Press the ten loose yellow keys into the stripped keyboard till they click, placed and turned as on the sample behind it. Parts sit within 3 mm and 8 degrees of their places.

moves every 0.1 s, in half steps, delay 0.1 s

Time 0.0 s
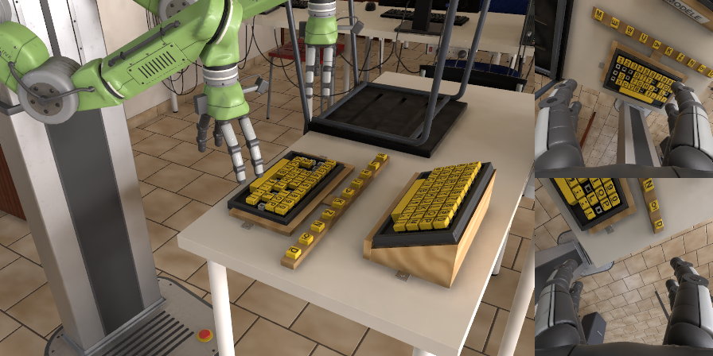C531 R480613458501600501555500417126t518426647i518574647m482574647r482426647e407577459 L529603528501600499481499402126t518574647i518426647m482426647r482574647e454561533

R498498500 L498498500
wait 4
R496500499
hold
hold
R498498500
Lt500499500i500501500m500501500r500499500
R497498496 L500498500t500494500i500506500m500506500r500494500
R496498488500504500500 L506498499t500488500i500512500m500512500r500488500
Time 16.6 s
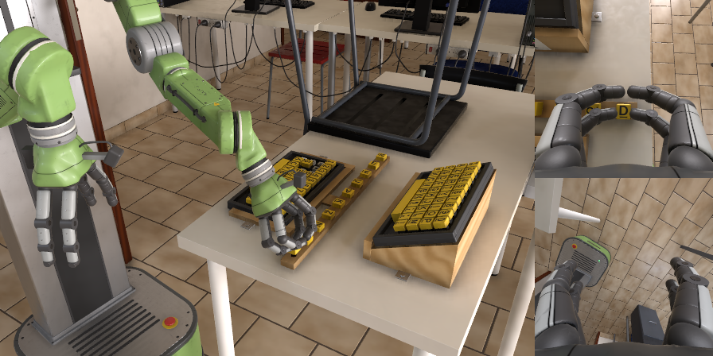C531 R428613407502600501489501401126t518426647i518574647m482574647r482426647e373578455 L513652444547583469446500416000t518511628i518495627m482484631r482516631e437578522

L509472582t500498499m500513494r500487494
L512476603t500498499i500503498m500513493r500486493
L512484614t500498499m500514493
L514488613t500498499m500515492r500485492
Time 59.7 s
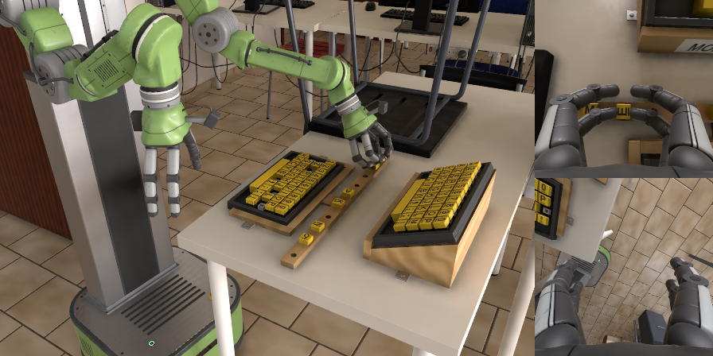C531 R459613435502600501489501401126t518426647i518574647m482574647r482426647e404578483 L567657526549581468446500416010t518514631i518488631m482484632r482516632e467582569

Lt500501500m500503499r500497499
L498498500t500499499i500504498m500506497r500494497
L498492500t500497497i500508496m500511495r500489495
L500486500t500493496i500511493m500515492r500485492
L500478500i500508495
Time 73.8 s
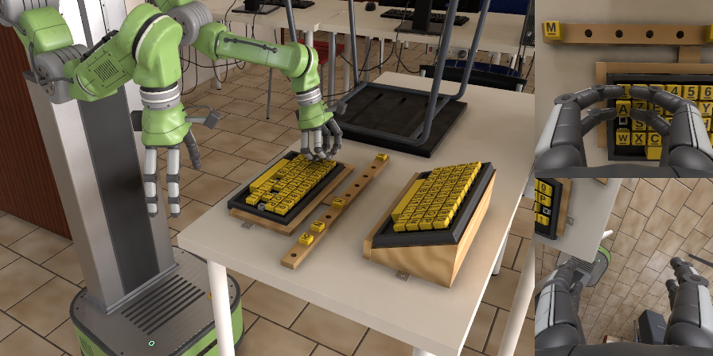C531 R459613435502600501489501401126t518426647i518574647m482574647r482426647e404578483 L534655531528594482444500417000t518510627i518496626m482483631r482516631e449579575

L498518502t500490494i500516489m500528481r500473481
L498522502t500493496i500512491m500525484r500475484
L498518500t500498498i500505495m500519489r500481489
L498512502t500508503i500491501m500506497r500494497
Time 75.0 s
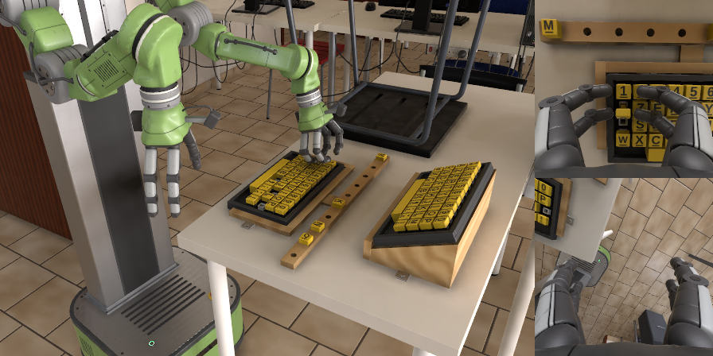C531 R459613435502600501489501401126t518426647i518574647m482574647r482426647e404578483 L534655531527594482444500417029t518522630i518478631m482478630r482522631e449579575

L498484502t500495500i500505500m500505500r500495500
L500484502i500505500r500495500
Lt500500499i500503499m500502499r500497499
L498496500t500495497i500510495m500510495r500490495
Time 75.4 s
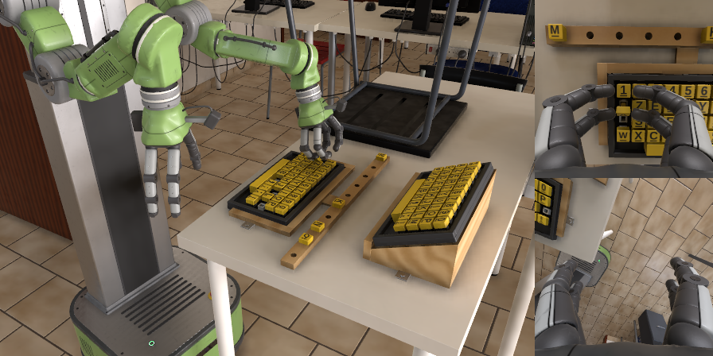C531 R459613435502600501489501401126t518426647i518574647m482574647r482426647e405578483 L534652531527594482444500417020t518518630i518482630m482482630r482517630e449578575

Lt500501500i500501500m500501500r500499500
Lt500497499i500507497m500507498r500493497
Lt500500502i500500503m500499503r500501503
L495498505500498500500t500496501i500503502m500503502r500497502
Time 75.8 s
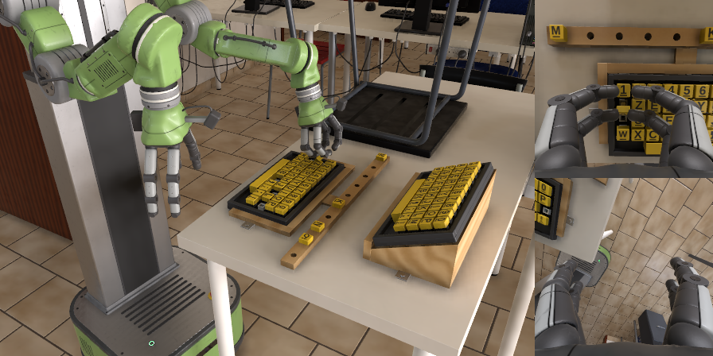C531 R459613435502600501489501401126t518426647i518574647m482574647r482426647e404578483 L534652531527594482444500417011t518516629i518488628m482488628r482511628e449578575

L491496507t500496501m500502502
L487498510500498502500t500495501
L485500510t500497498i500505497m500505497r500495497
L487502510t500499500i500501500m500501500r500499500
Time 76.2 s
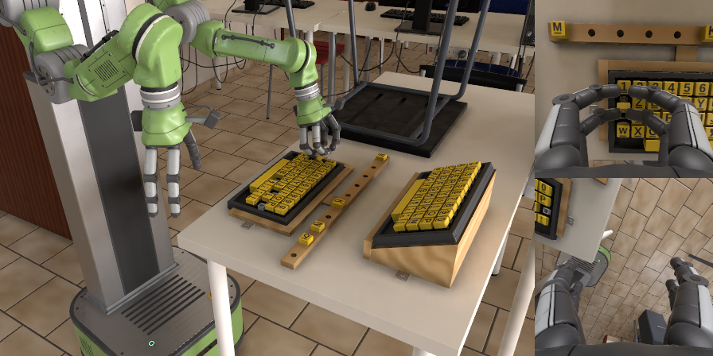C531 R459613435502600501489501401126t518426647i518574647m482574647r482426647e404578483 L532652532527595483446500416004t518511630i518490630m482491630r482509630e447578576

L489502508t500498499i500504498m500504498r500496498
L494502503t500500501i500498501m500498501r500502501
L496504501t500500501m500498501r500502501
L498504500
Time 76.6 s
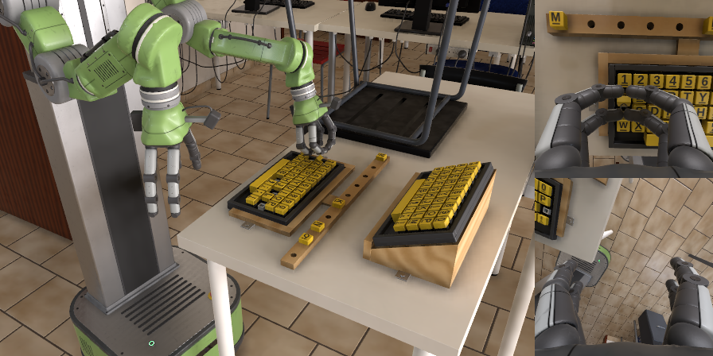C531 R459613435502600501489501401126t518426647i518574647m482574647r482426647e404578483 L531653533527595483446500416003t518510630i518491630m482491630r482509630e446578577

L500504502i500499501
L502504500
L504504497
L505502495
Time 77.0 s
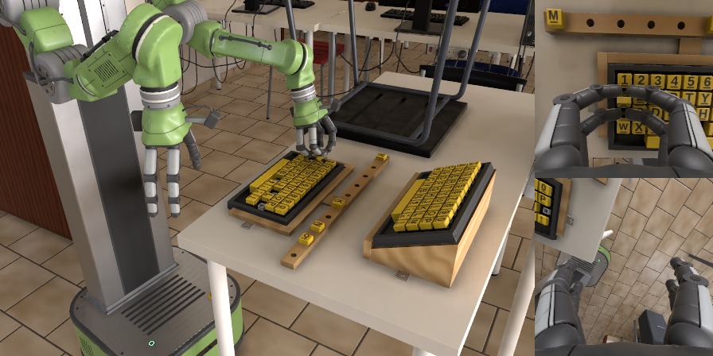C531 R459613435502600501489501401126t518426647i518574647m482574647r482426647e404578483 L531654533527595483446500416004t518510631i518490630m482490630r482510630e447578576

L507500495
L509498494
L509498494
L507500495
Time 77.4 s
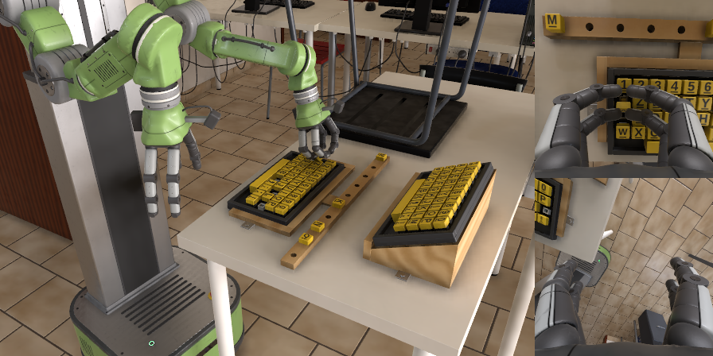C531 R459613435502600501489501401126t518426647i518574647m482574647r482426647e404578483 L533654532527595483446500416004t518510631i518490631m482490630r482510630e449578575

L506500497
L506500497
L507500495
L507500495
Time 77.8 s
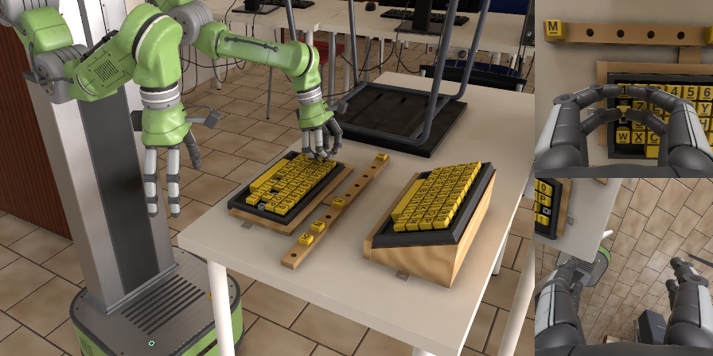C531 R459613435502600501489501401126t518426647i518574647m482574647r482426647e404578483 L535654531527595483446500416004t518510631i518490631m482490630r482510630e451578574

L506502497
hold
hold
Lm500500501
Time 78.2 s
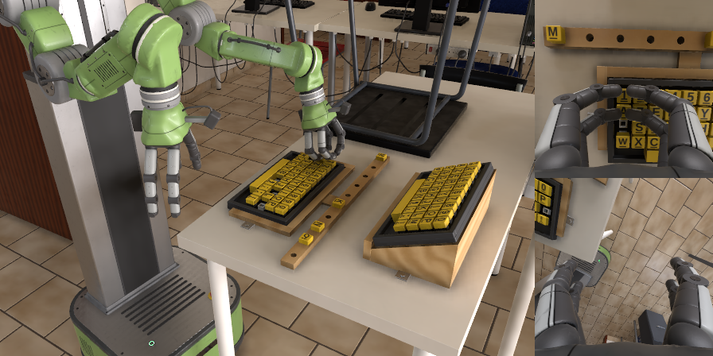C531 R459613435502600501489501401126t518426647i518574647m482574647r482426647e404578483 L536654530527595483446500416004t518510631i518490631m482490630r482510630e452578574

hold
Lr500501501
hold
L496506503
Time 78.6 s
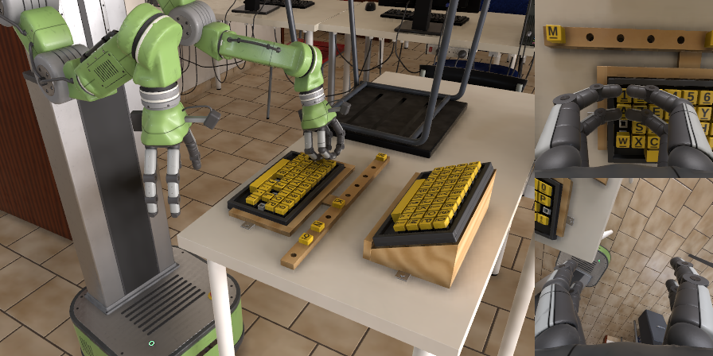C531 R459613435502600501489501401126t518426647i518574647m482574647r482426647e404578483 L536654530527595483446500416004t518510631i518490631m482491630r482510630e452578574

L496512503m500499501
L494518503
L492524503
L492522503r500500502
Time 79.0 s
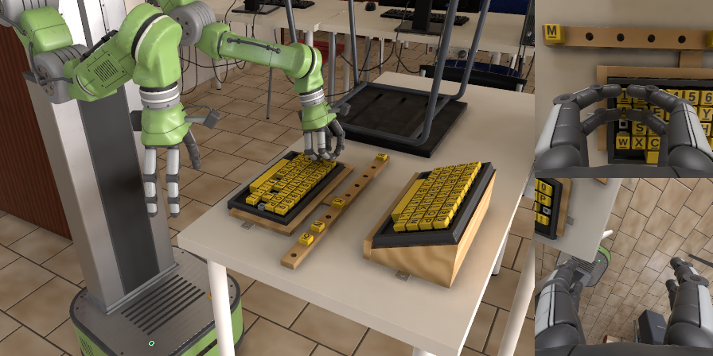C531 R459613435502600501489501401126t518426647i518574647m482574647r482426647e405578483 L536655530527595483446500416004t518510631i518490631m482490630r482510629e452579574

L496516503m500499502
Lr500501503
Lm500499503
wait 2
L496498503r500501504
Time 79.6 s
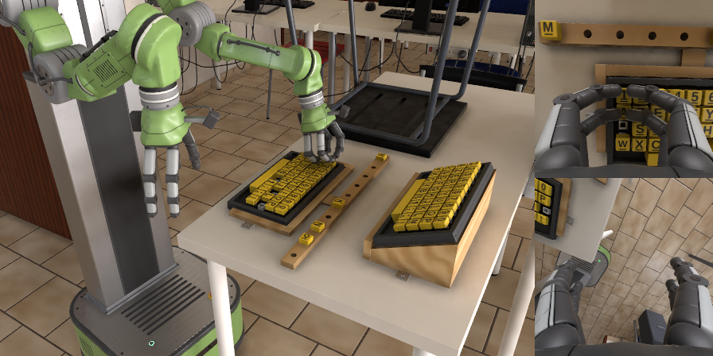C531 R459613435502600501489501401126t518426647i518574647m482574647r482426647e405578483 L536656530527595483446500416004t518510631i518490631m482490630r482510630e452579574

L502480502500500498500t500503500i500497500m500495504r500505504
L523468504497500494500t500509500i500492500m500488503r500512503
L546462507494500491500t500510500i500490500m500488499r500512499
L565470516492500489500m500493498r500507498
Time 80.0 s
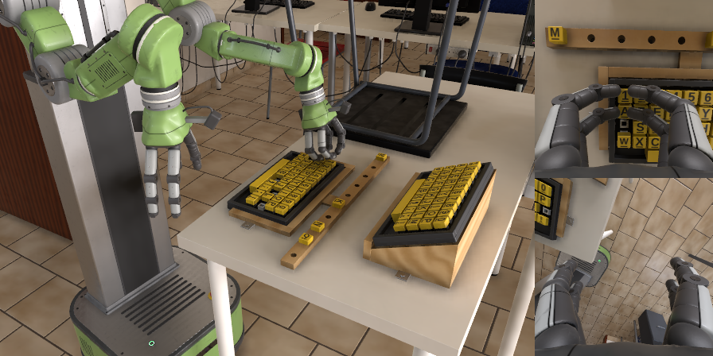C531 R459613435502600501489501401126t518426647i518574647m482574647r482426647e405578483 L540651531529594482446500416018t518518631i518483631m482481633r482519633e453578574

L582480517490500485500
L592492520489500483500m500500499r500500499
L594498519489500483500r500500499
L590502520489500483500
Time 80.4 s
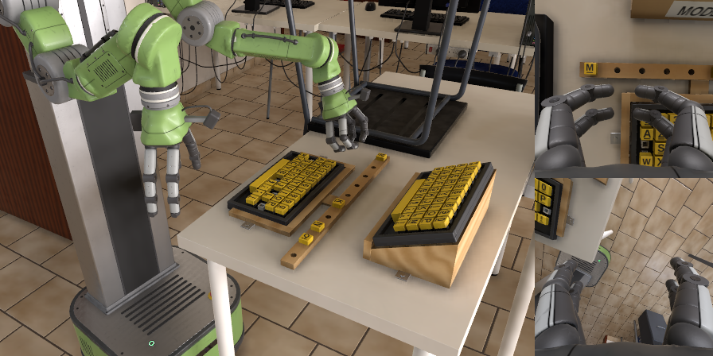C531 R459613435502600501489501401126t518426647i518574647m482574647r482426647e404578483 L559649534538589475445500416025t518521631i518479631m482479631r482521631e462578571

L580506520491498483500
L561514515492498485500
L542516510494500489500
L521514505497500492500
